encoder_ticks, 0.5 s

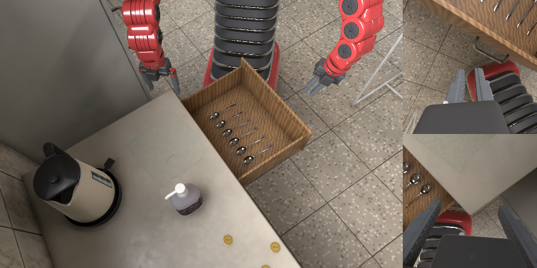R joints 28 26 -20 7 -8 -36 10, 698 -157 250, 0 0 -100, 0 -100 0, 80. L joints -21 35 34 -8 -2 -25 -54, 591 306 184, 0 -28 -96, -18 -95 28, 13. Torso joints 721. Camera 1194 161 1054, -40 -18 -90, -22 97 -10
2371,2343,1815,2123,1954,1643,2158,80,1810,2445,2430,1954,2027,1767,1436,13,721

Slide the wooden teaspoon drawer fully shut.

2369,2343,1816,2123,1955,1643,2158,80,1931,2435,2422,1882,2236,1822,1076,0,721
